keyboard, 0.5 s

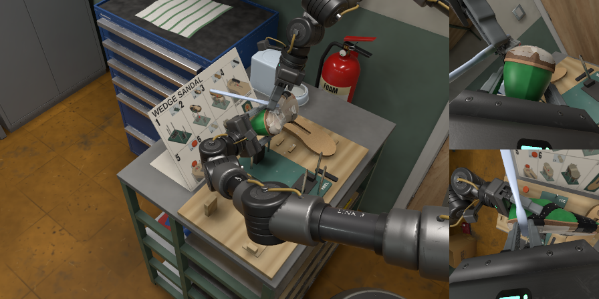R 127 759 853, -33 92 -20, 14 26 96, 17. L 118 834 860, 72 7 69, 39 79 -48, 73. Base. Camera 1096, 0 74 67, 100 0 0

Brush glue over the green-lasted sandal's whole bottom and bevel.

R> d14 r7 w30 i2 q1 x17 L> f3 i3 l1 x8
